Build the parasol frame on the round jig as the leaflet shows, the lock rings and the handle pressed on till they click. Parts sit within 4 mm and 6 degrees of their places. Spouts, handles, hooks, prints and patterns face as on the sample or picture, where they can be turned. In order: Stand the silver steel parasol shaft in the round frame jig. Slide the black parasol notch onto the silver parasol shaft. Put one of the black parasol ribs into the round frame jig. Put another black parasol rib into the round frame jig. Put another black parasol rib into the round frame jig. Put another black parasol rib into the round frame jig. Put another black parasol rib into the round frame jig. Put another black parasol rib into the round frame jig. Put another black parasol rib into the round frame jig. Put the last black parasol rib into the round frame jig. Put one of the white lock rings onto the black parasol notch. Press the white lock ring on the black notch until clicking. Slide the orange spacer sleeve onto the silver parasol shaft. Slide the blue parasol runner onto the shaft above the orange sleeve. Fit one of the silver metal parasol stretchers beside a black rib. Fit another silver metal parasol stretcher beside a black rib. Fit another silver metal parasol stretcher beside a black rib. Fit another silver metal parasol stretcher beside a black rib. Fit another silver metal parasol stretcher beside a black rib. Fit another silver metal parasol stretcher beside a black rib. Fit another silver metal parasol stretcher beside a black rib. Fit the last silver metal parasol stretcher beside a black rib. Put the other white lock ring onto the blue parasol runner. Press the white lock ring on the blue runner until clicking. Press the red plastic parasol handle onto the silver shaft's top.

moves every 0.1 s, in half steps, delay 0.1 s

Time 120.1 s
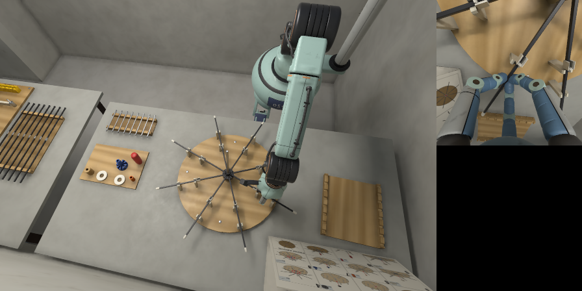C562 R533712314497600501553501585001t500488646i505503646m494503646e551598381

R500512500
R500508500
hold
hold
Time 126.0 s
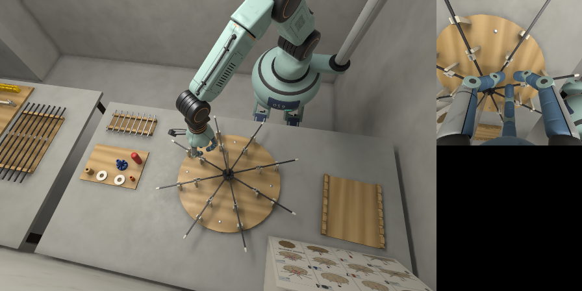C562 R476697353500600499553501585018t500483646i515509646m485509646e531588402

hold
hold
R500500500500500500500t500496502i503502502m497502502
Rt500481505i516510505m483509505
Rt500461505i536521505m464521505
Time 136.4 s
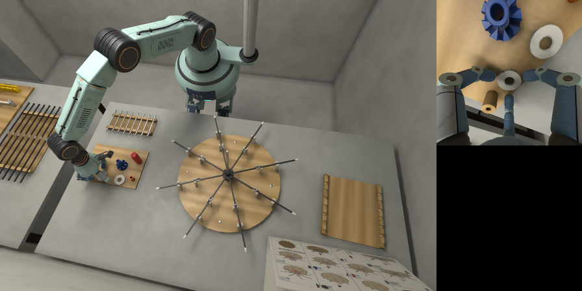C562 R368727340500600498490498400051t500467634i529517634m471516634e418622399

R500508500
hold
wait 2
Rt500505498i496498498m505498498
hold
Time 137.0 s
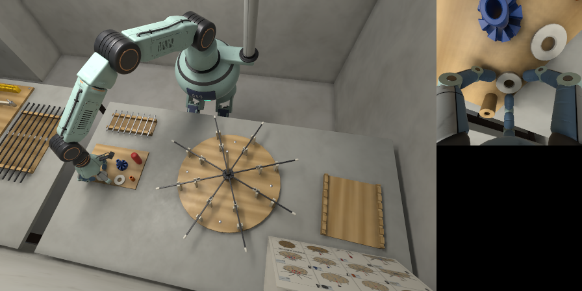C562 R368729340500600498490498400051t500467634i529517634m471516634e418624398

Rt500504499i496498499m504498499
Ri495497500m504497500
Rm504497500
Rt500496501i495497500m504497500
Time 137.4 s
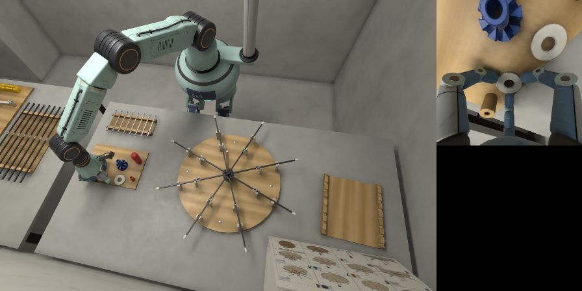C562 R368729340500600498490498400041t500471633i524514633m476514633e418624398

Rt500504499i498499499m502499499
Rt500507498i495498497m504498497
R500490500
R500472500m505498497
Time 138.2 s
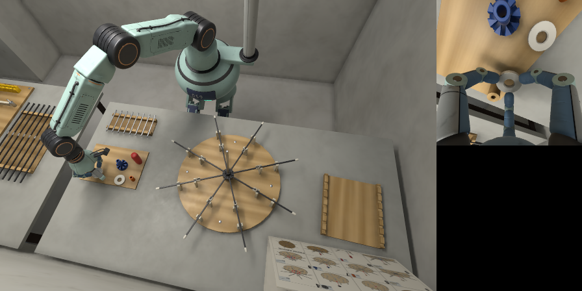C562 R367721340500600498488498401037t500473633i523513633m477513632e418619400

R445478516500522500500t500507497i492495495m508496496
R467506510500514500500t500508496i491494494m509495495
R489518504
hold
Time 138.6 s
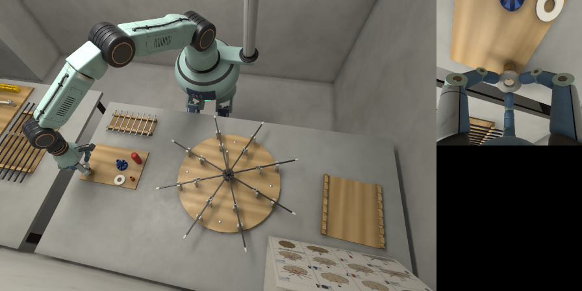C562 R356714344500600498473498404037t500473633i523513633m477513632e413621403

R500504500
hold
hold
hold
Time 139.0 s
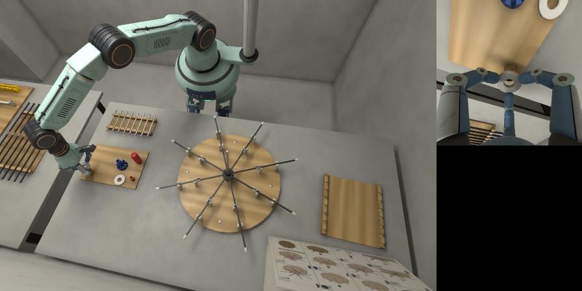C562 R355716344499600498473498404037t500473633i523513633m477513632e413622403

R501504498
R501508498
R500512497501500498500
R498516499i490495495m509496496
R498514499
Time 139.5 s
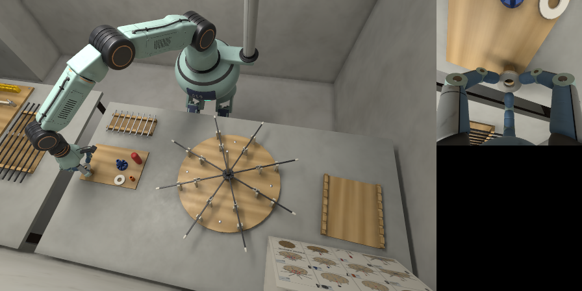C562 R355717344500600499473499404037t500473633i523513633m477513632e412624402

R500510500
hold
hold
hold
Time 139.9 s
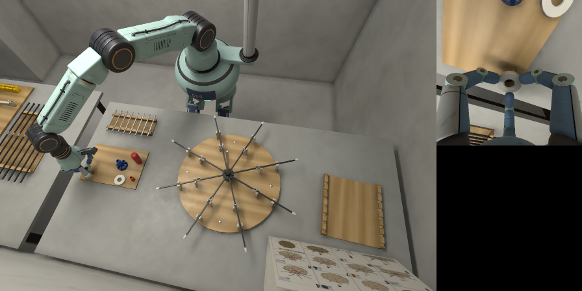C562 R355720344500600499473499404037t500474633i522514633m477513633e412625402

Rt500504498i495497498m505498498
R500498500t500499500i499500500m501500500
Rt500498500i502501500m498501500
R500496500t500495500i504502500m496502500
Rt500493502i509505506m491505506
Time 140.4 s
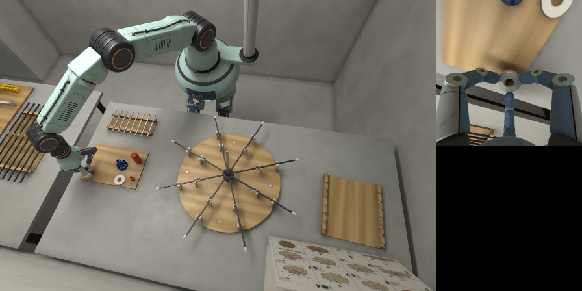C562 R355719344500600499473499404039t500473633i523514633m477514633e412625402

R500498500497498498500t500489510i517509513m482510514
R499498502492498494500t500483513i516509513
R500498503486500489500i511506507
R500498503479500484500i504502502
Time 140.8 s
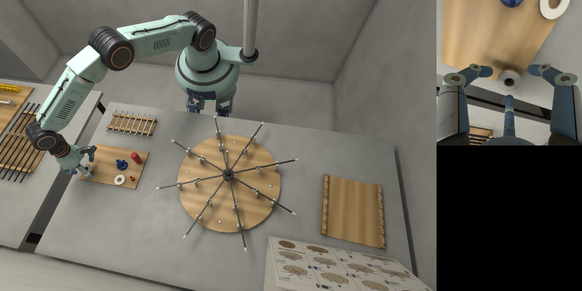C562 R355719344503600495474495404076t500457644i540524646m459524646e411624403

R503498502473500482500
R504496501468500479500
R506496502467500477500t500498500
R505496504467498477500
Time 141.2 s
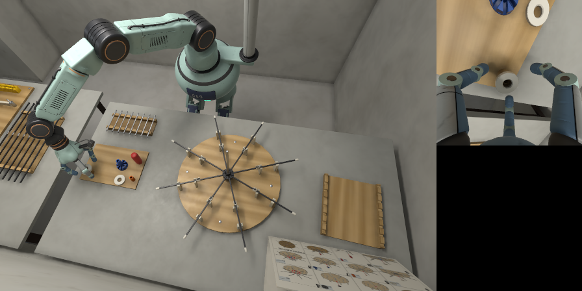C562 R357718343517595474472480406081t500452646i542525647m458524647e408622408

R505494504468498479500t500499500
R505494504472500481500
R506496502475500483500
R505496504480500487500
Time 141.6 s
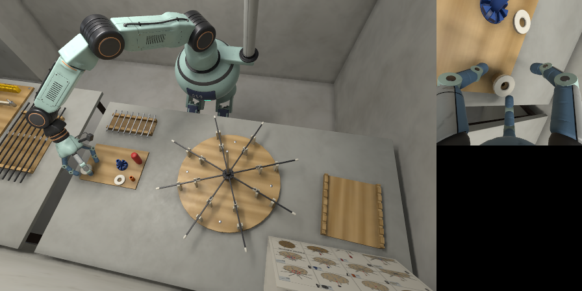C562 R358717343530584454468463412082t500451647i542525647m458524647e403622413

R503498502489500492500
R502500501495500496500
hold
hold
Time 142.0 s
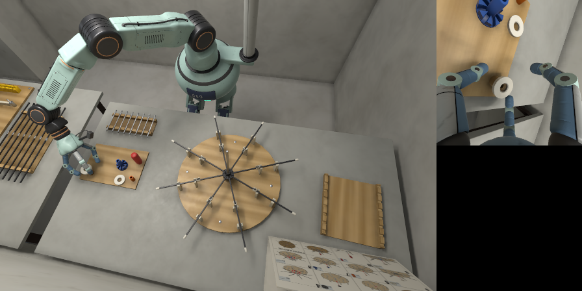C562 R359716344534578448466458415082t500451646i542525647m458524647e401622415

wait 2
Rt500507501i507504500m506496500
Rt500504502i507503500
Rt500505502i506503500
Rt500506501i504502500
Rt500508500
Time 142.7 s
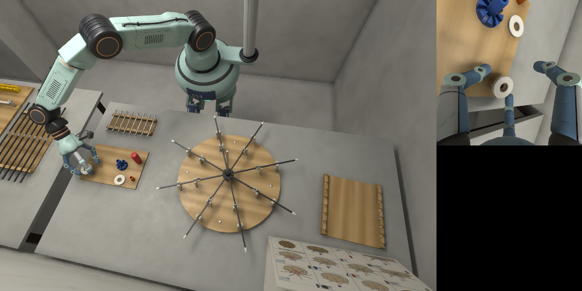C562 R359716344534578448467458415079t500456648i548528647m463521647e401622415

Rt500508500i502501501
Rt500508500i502501501
Rt500508500i502501501
Rt500508499i502502500
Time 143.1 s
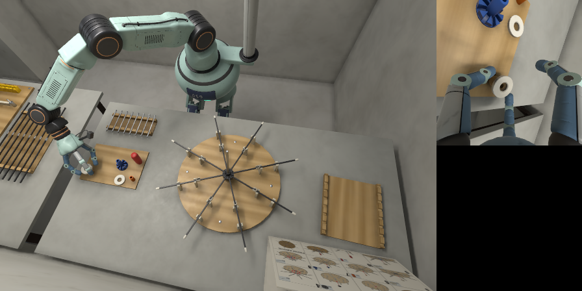C562 R359716344534578448467458415074t500466648i551529647m464521647e401622415

Rt500508499i503502500
Rt500508499
Rt500508499
Ri502501500
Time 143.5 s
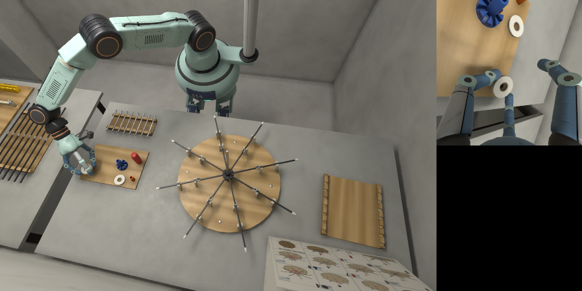C562 R359716344534578448467458415070t500474648i554531648m464521647e401622415

R502496501t500508498m502499500
R503474500t500508498m503498500
R508448499500498500500t500508497i502501500m505497499
R538430496500494500500m507495499
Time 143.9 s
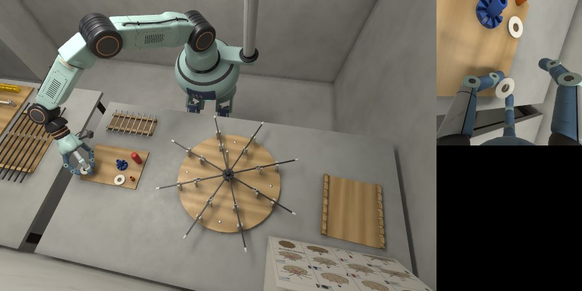C562 R359714344534578448467458415068t500482647i556532648m462523647e402621415

R571428496502488501500t500502498m506494499
R599434495503484502500t500499499i502501500
R615446494503482502500
R620454493503480502500
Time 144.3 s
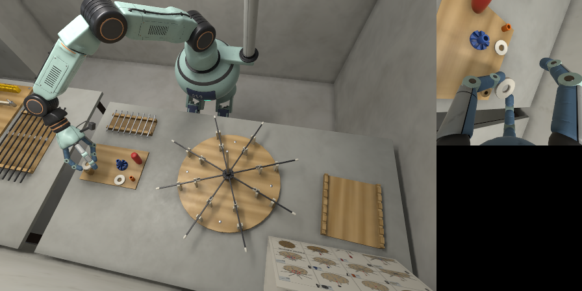C562 R373699343537579451474459413069t500483646i557533648m462522647e412607416

R623456493503480502500
R623456493503480500500
R622458495503480500500
R620458493503480500500
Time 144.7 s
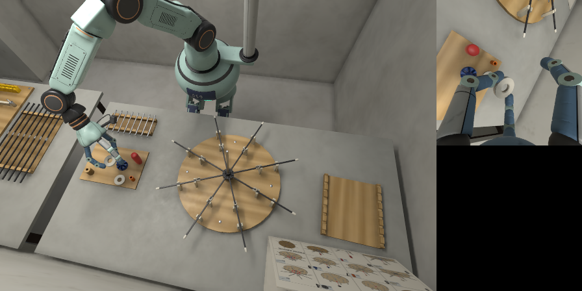C562 R400689341541581458487460409070t500481646i558534648m463521647e428593417

R622456492503478500500
R620458493500478500500
R618458494500480500500
R620458493501480498500
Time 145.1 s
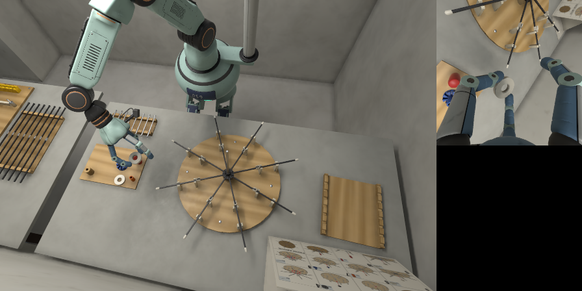C562 R426680340546582466501461408070t500481646i558534648m463521647e442584420

R622458495501480498500
R623458493500480497500
R620458493500480497500
R619458492501480496500
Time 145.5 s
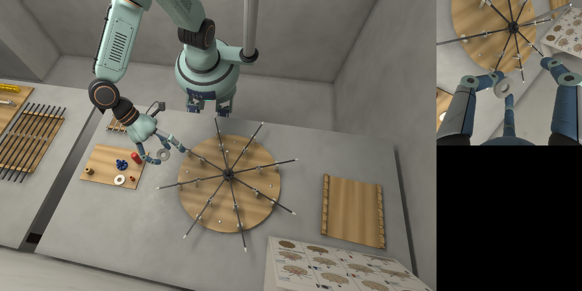C562 R453671339551582473515461409070t500481646i558534648m463521647e453578425

R619456492501480496500
R619460492498480496500
R620460493498482496500
R613466493498482496500
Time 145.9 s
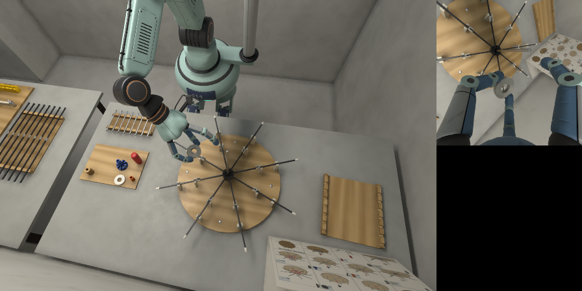C562 R479662337556581481527460412070t500481646i558534648m463521647e460576427

R598478494498484496500
R564504495500490497500
R531524499500496497500
R508520499500498497500
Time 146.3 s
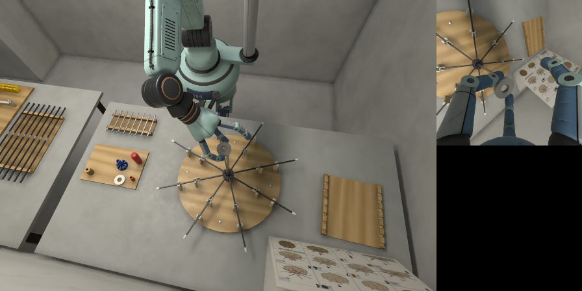C562 R500658336559580487536459416071t500481646i558534648m463521647e465577425

hold
R500502500
hold
hold
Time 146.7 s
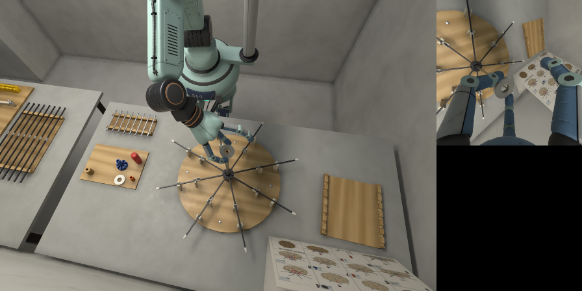C562 R501660336560579487537459416071t500481646i558534648m463521647e465577424

hold
R501506508493500502500
R501516516488502503500
R501524516488502503500
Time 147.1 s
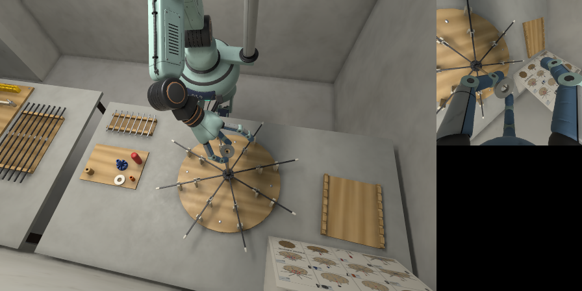C562 R501662337559579484537456418071t500481646i558534648m463521647e465577425

R500534510492500504500
R499556504
R499578502
R498588499
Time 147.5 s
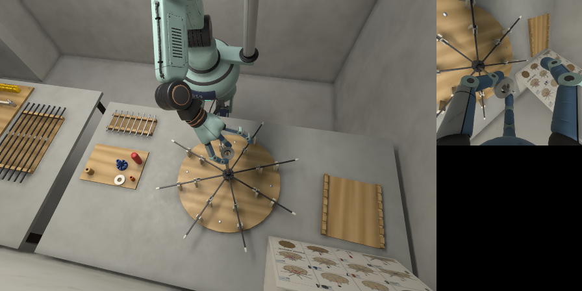C562 R501669339557579480537453420071t500481646i558534648m463521647e465576426

R500592500
R500592500
R500592500
R500584500
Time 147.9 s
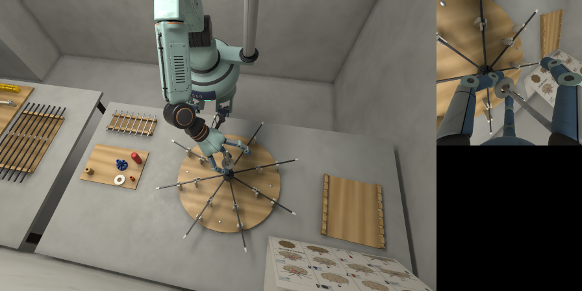C562 R501692339557580481537453420071t500481646i558534648m463521647e465582416

R500570500
R500552500
R499534502
R499516502
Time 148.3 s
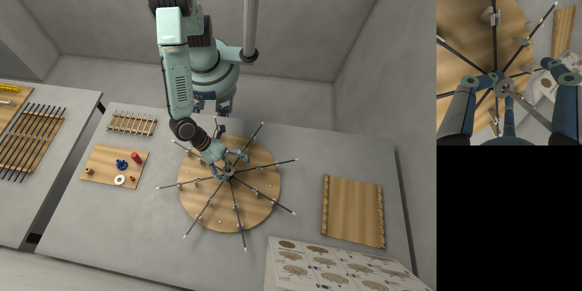C562 R501706339557580481537454420071t500481646i558534648m463521647e465589407

hold
hold
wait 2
R501504498498500499500
R501508498
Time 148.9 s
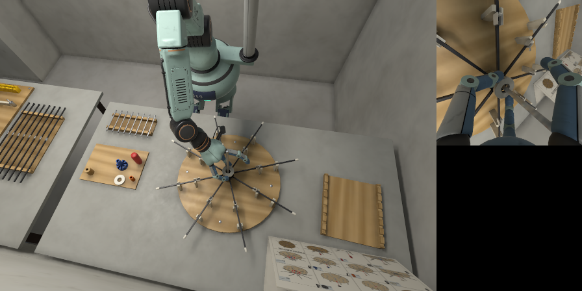C562 R501707339557580480537453420071t500481646i558534648m463521647e465590406

R500512500
R500514500
R500512500
R500508500
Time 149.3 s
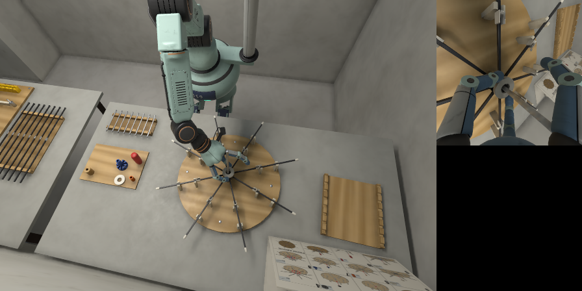C562 R501709339558579480537453420071t500481646i558534648m463521647e465591404

R500504500
hold
hold
Rt500495500i503501500m494503500
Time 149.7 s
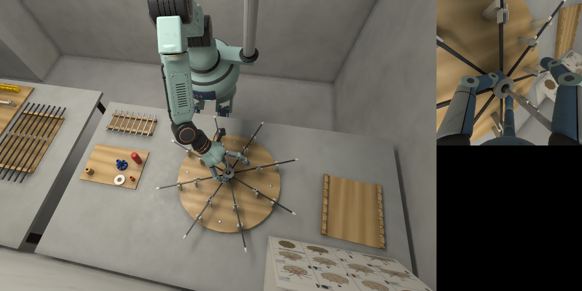C562 R501710339558579480537453420071t500481646i558534648m463521647e465592404

Rt500496498i501501500m493504500
Ri501501500m493504500
Rt500494500i501501500
Rt500495502m500501500
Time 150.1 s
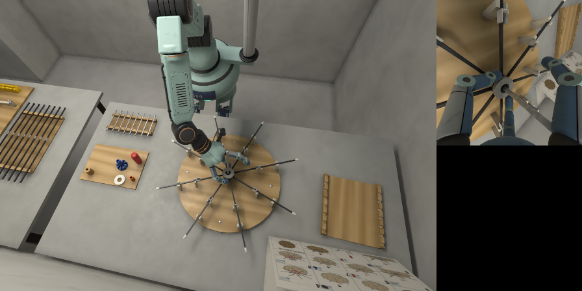C562 R501710339558579480537453420078t500477644i560535648m457524647e465592404

Ri502501500m501499500
hold
Rt500499501m501499500
Ri502501500
Rt500499501
hold
Ri502501500
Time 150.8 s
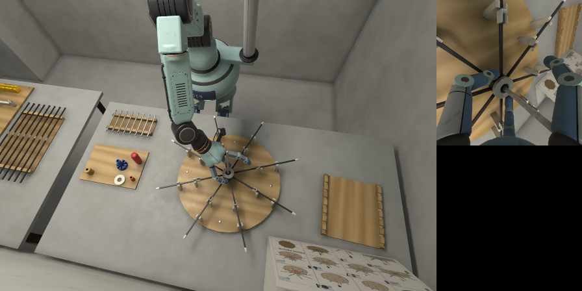C562 R501710339558579480537453420084t500472647i563536648m457524647e465592404

R498500499t500499500
R494490498501496498500t500499499i502501500
R490482497505494496500i502501500
R490478497508492496500i502501500
R490480497508494496500i502501499
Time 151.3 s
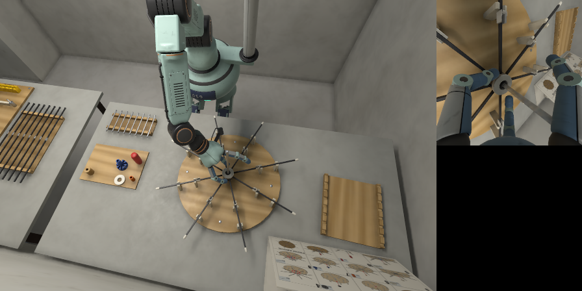C562 R500708338559579483539454420088t500471646i566539648m457524647e464592404

R494488498504496498500t500501500i503501499
hold
Ri501501500
Ri501501500
Rt500504502i501501500m507496500
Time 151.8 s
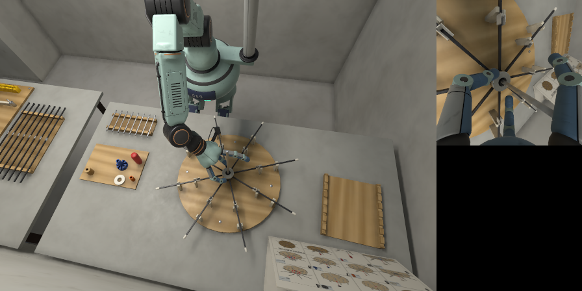C562 R499706338561578487540456420089t500472646i569540647m457524647e463592404

Rm507497500
Ri501501500m506497500
Rt500504501m506497500
Rt500505501m505497500
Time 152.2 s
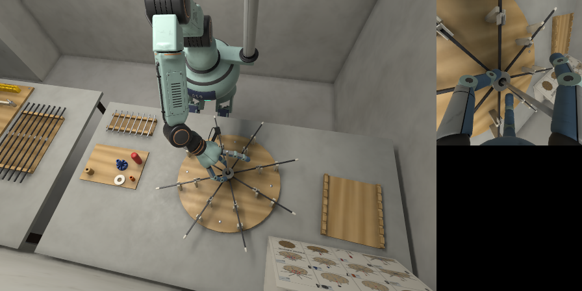C562 R499706338561578487540456420083t500476648i571541647m463521647e463592404

Rt500506500m505497500
Rt500507499m505497500
Rt500508498m505497500
Rm505497499
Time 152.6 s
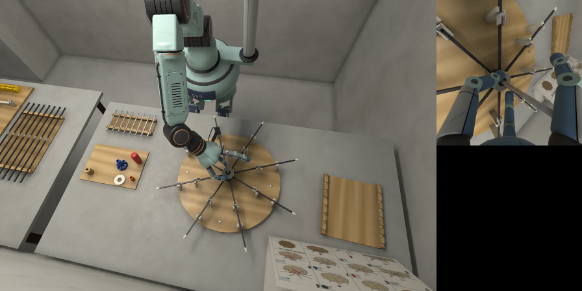C562 R499706338561578487540456420074t500483648i571541647m470518647e463592404

hold
hold
R500504500
R500510500
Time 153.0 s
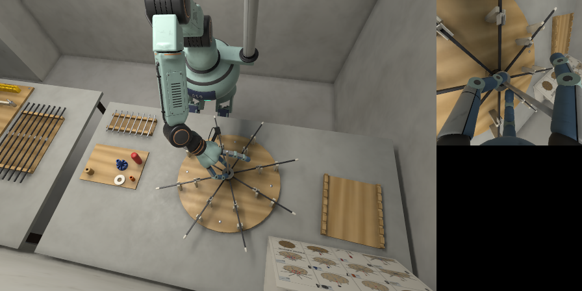C562 R499706338561578487540456420068t500488647i571541647m473515646e463592404

R501518498500502500500
R504522498500504500500
R508524499500508500500
R510530500500510500500m499498501
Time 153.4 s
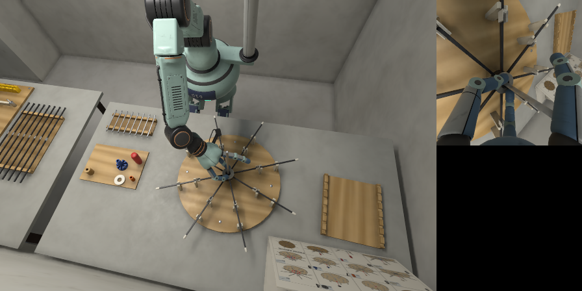C562 R499709338560578485538455419065t500491645i571541647m475517646e463593402

R511534498503508500500t500492504m498494501
R512538494503508500500t500494503m499494501
R514540491502506501500m498495501
R514538495504504501500m496496502
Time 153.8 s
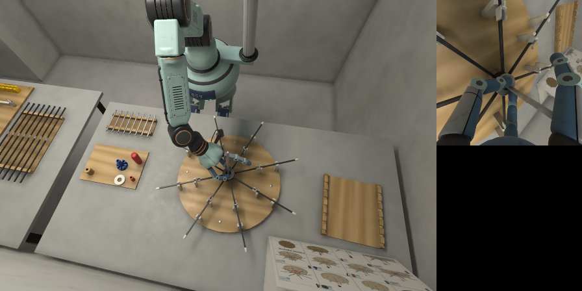C562 R500711338560578481533454417057t500498640i571541647m483519642e463593402

R514534498504502501500m495497502
R512532497
R510520497
R505506496
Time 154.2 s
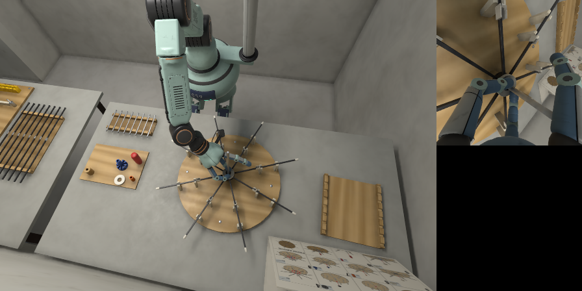C562 R500711338559578479532454417057t500500639i571541647m484520641e464593402

R500486500m496496502
R495470504m495497502
R495468504m495497502
R497474500m495497502
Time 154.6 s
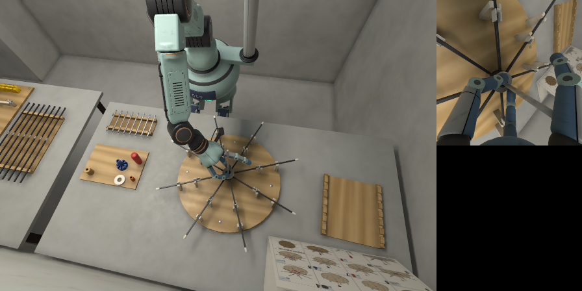C562 R499707338559579481532456416064t500489646i571541647m479516644e464591404

R500486500m497499502
Rm498501502
R500500500m498502501
Rm499501501
hold
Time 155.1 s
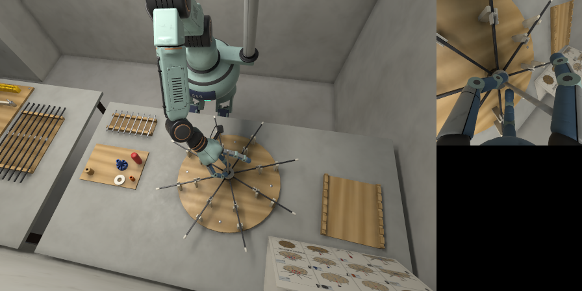C562 R499704338559578481532456416067t500488646i571541647m474515646e463589406

hold
Rt500496501
hold
Rt500497500
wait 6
R484480505
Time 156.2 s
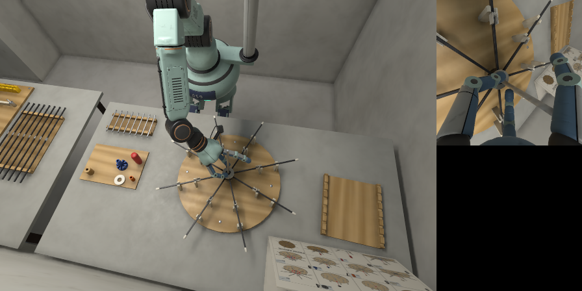C562 R499704338559578481532456416070t500484646i571541647m474515647e463589406

R464464511500498500500
R444474518500488500500
R427496520500476500500
R404508520501466498500
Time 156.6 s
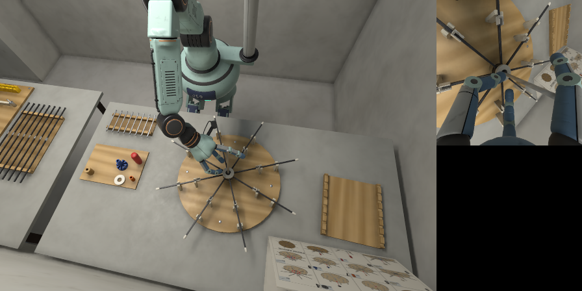C562 R492699341560578483535456418070t500484646i571541647m474515647e461587410

R384508520500464497500
R375502513500470497500
R374496505500478500500
R371496498502484501500
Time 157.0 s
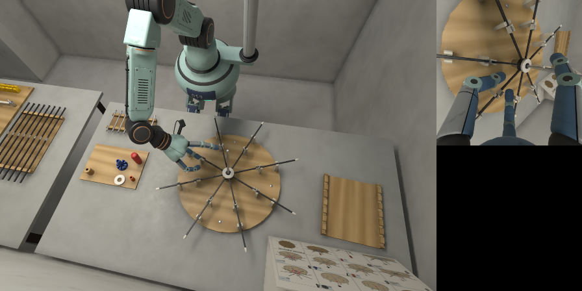C562 R472700345563578496551454427070t500484646i571541647m474515647e450592406

R372500491502490501500
R370508487499494502500
R372512483499496502500
R373516482
